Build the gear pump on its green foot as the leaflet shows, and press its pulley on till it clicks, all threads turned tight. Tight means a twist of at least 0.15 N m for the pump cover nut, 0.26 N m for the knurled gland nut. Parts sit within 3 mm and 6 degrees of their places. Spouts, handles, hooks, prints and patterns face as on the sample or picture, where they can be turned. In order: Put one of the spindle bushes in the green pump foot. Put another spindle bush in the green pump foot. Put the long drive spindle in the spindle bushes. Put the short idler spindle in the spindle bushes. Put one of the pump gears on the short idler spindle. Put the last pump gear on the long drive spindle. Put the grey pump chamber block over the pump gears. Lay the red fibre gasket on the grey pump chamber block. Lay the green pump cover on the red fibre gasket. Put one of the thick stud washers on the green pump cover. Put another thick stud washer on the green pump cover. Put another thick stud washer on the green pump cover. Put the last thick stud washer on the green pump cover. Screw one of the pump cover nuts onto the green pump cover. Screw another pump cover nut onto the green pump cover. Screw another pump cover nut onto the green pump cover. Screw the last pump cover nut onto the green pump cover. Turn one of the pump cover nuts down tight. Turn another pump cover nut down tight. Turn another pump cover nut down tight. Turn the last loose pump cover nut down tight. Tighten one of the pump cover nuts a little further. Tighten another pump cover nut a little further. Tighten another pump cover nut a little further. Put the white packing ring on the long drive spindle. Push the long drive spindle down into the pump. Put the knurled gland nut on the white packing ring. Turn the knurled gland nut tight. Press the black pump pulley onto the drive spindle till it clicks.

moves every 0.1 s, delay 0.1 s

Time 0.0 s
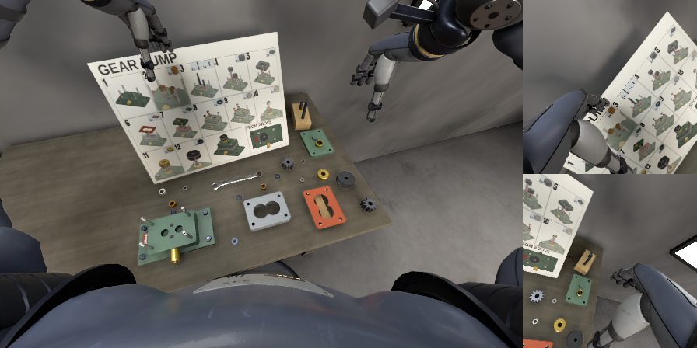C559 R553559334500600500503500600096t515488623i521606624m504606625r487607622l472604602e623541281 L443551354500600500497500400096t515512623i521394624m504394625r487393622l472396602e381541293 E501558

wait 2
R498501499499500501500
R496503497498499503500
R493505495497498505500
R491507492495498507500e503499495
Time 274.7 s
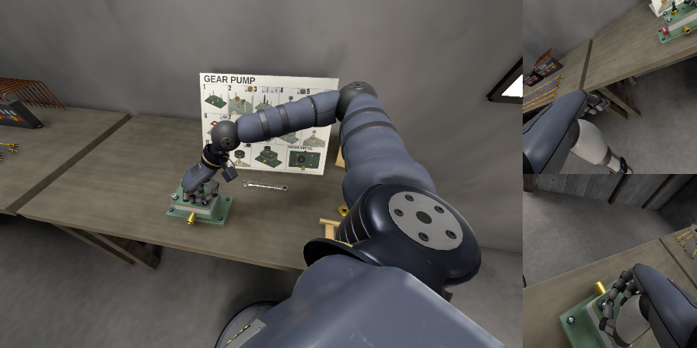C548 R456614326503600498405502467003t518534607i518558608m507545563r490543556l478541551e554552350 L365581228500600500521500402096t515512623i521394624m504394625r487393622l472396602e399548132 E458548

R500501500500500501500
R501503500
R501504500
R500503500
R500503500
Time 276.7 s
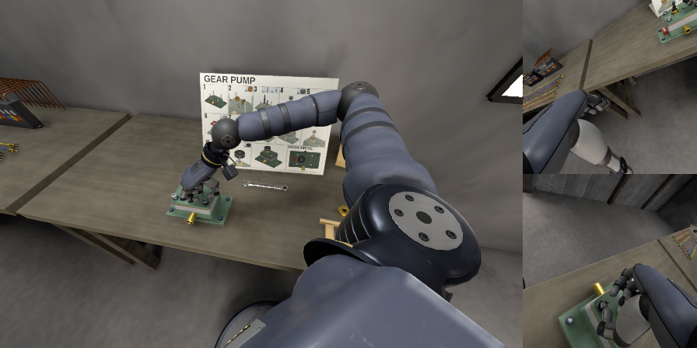C548 R456610326502600499405501467011t518528607i517565608m506543572r490541561l479539556e555550350 L365580228500600500521500402096t515512623i521394624m504394625r487393622l472396602e399548132 E458548

R500496500m500500502r500500502l500500502
Rr500500502
Rr500500502l500500502
Ri500501500
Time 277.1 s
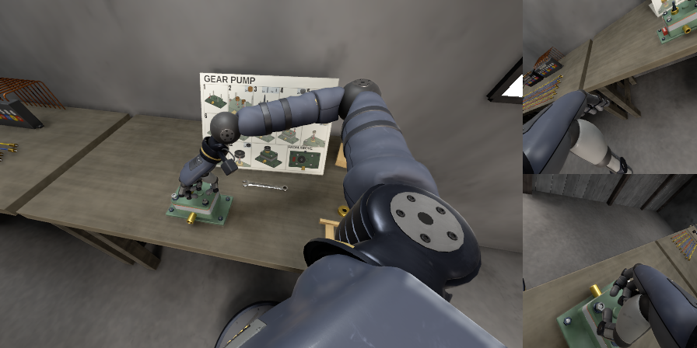C548 R456609326502600498405501467011t518528607i517565608m506543574r490541564l478539558e555550350 L365581228500600500521500402096t515512623i521394624m504394625r487393622l472396602e399548132 E458548

Rt513507502i500505503m500500506r500500502
Rt534522500i497535509m499510531r500499516l501498505
Rt544540489i505563499m497553551r496523548l497506528
Rt533552475i506561488m498597528r492574548l488542544
Rt507553467i510539481m500595493r492602511l476574524
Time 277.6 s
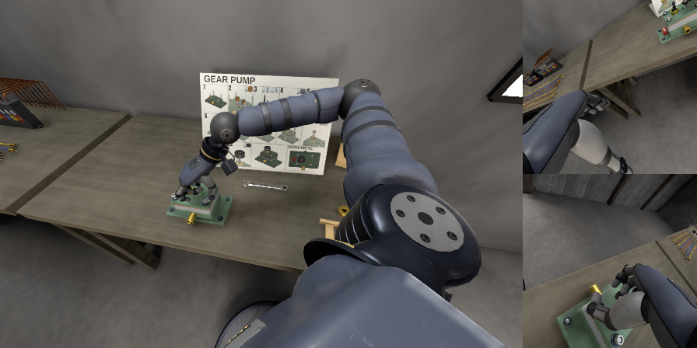C548 R456609326502600498405501467023t560557604i518616615m504574622r488550603l481542580e555550350 L365580228500600500521500402096t515512623i521394624m504394625r487393622l472396602e399548132 E458548

Rt490538474i507516488m501555476r497577483l484573496
Rt489519486i504505496m501511492r501524487l495539485
Rt494503500i498490510m500492506r501501499
Rt498486510i491461526m499454520r501474515l500498501
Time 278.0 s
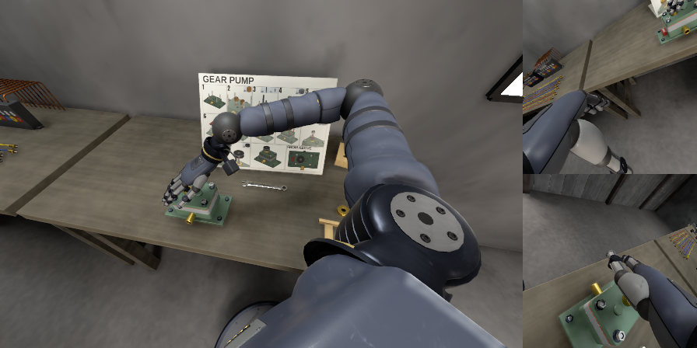C548 R456609326501600499405501468024t558603574i526639602m504645610r483637605l458617591e554550350 L365580228500600500521500402096t515512623i521394624m504394625r487393622l472396602e398548132 E458548

Rt491471514i491431527m500413500r503432511l506464513 L498501499
Rt479459509i495425513m502414466r506410476l516430496 L502499500
Rt469458496i499451501m502448453r506435450l517434465
Rt477472494r503474457l505463458
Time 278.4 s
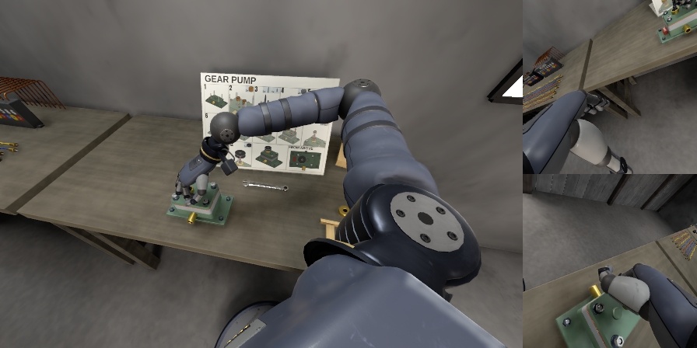C548 R456609326502600498405501467000t536562586i517558627m506547588r489544587l472546587e554550350 L365580228500600500521500402096t515512623i521394624m504394625r487393622l472396602e398548132 E458548

Rt488484497i500495499l505492474
Rt497495498i500496499m500499494r500499493l503500492
Rt497496498i500495499r500500496
Ri501495498
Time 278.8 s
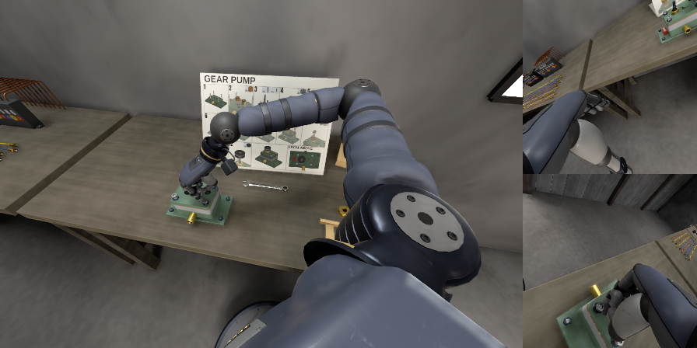C548 R456609326502600498405501467000t523546581i517551626m506544575r490540567l477538560e555550350 L366581228500600500521500402096t515512623i521394624m504394625r487393622l472396602e399548132 E458548

hold
R500499500500499500500i500499500
R500497501500496500500
R498497504501493500500
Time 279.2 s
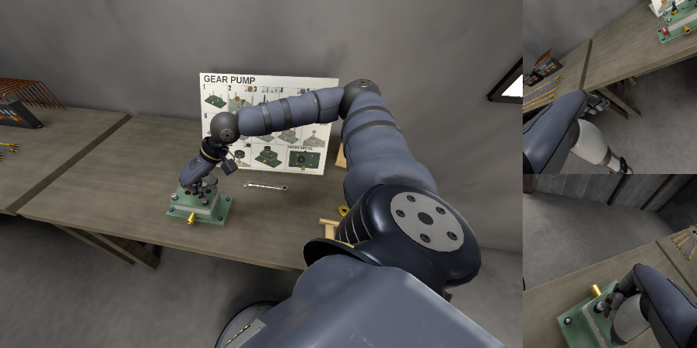C548 R456608326502600499406501465000t521544580i517547624m506543574r490540566l478538560e555550350 L366581228500600500521500402096t515512623i521394624m504394625r487393622l472396602e399548132 E458548

R494500507501490501500
R491503508500488501500
R490505506500488501500
R491507502500490501500
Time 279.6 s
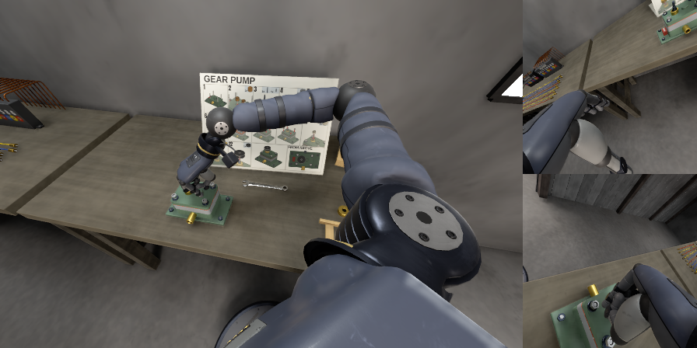C548 R453609329501600500413500450000t521544580i517548625m506543574r490540566l478538560e550552351 L366581228500600500521500402096t515512623i521394624m504394625r487393622l472396602e399548132 E458548

R495509500500493501500
R499510499
R501506500500499500500
hold
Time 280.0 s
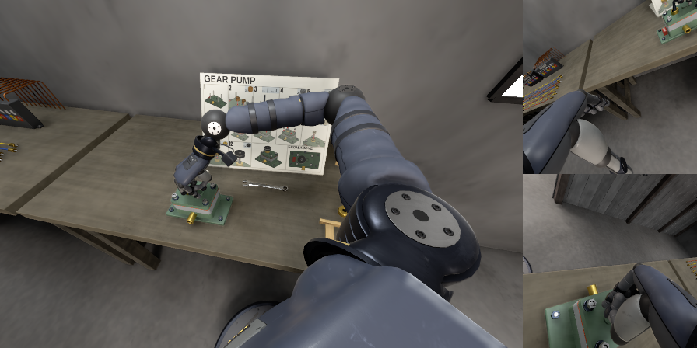C548 R451613329500600500417500444000t521544580i517548625m506543574r490540566l478538560e548554351 L366581228500600500521500402096t515512623i521394624m504394625r487393622l472396602e399548132 E458548

hold
R497502494
R497503491
R507502498e506498499
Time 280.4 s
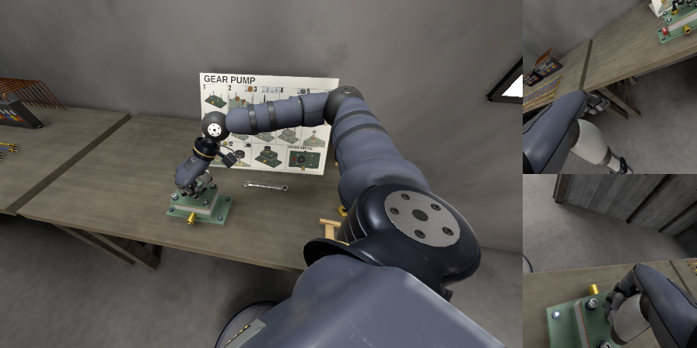C548 R451613327500600499417500444000t521544580i517548625m506543574r490540566l478538560e547555352 L366581228500600500521500402096t515512623i521394624m504394625r487393622l472396602e399548132 E458548

R520501507e520497497 Le500499501
R527501502
R524500491
R507500481i501497499
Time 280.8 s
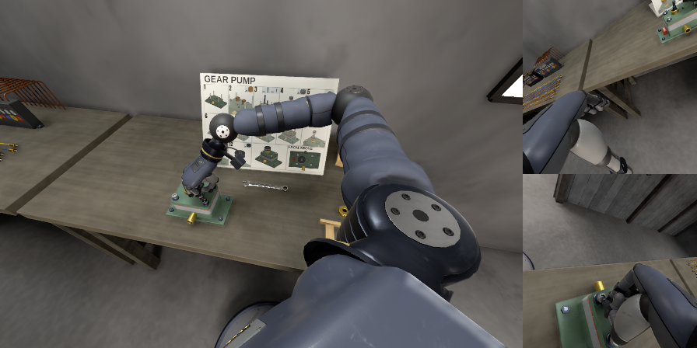C548 R459613327499600500416499445000t521544580i517547624m506543574r490540566l478538560e556553349 L366580227500600500521500402096t515512623i521394624m504394625r487393622l472396602e399548131 E458548

R488500480i500499500
R475499498i500499500
R474499514i499504502
R491499521i499505502
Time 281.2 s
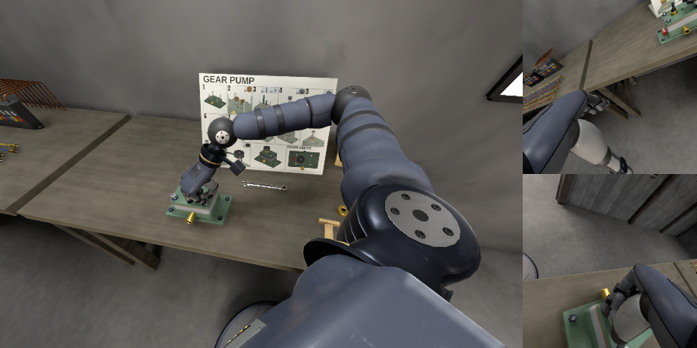C548 R452613326500600499417500444000t521544580i517547624m506543574r490540566l478538560e548555353 L365580228500600501521501402096t515512623i521394624m504394625r487393622l472396602e398548134 E458548

R513501516i499503501l500500499
R525501498i499503501e522497496
R521498484e518494497
R504500478
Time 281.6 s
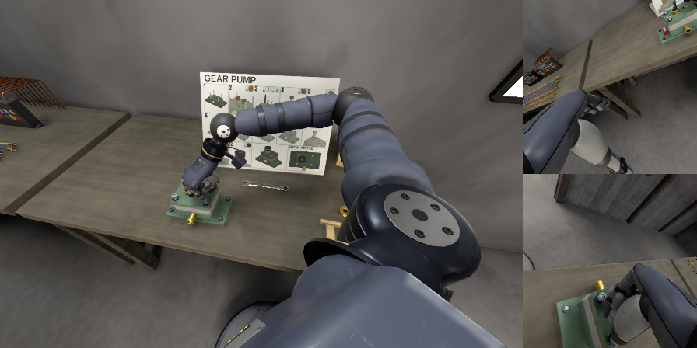C548 R459613326500600499417499445000t521544580i517546624m506543574r490540566l478538559e556553349 L366580227500600500520500402096t515512623i521394624m504394625r487393622l472396602e399548131 E458548

R482499486
R473499501
R475500513i499505502
R496501517
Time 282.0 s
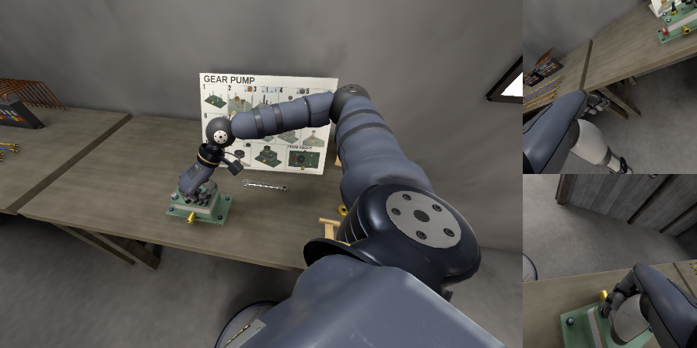C548 R452613325500600500417500444000t521544580i517549625m506543574r490540566l478538559e548554352 L366580228500600500521500402096t515512623i521394624m504394625r487393622l472396602e399548133 E458548

R517500513i500499500
R528499501
R524499490
R506501482
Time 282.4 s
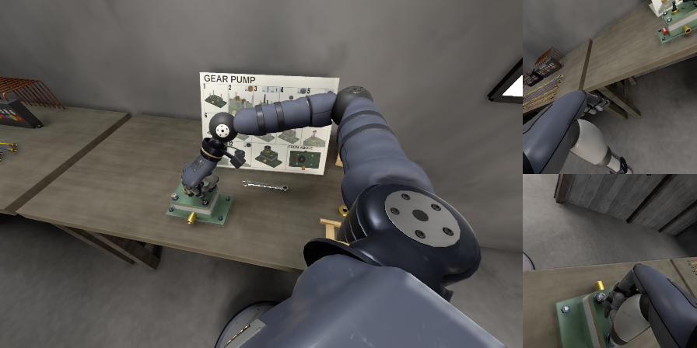C548 R458613328499600500416499445000t521544580i517548624m506543574r490540566l478538559e556554350 L365580228500600500521500402096t515512623i521394624m504394625r487393622l472396602e399548132 E458548

R484499485e483495504
R474499500e475496505
R475499514
R491498522i498508503 L498501501
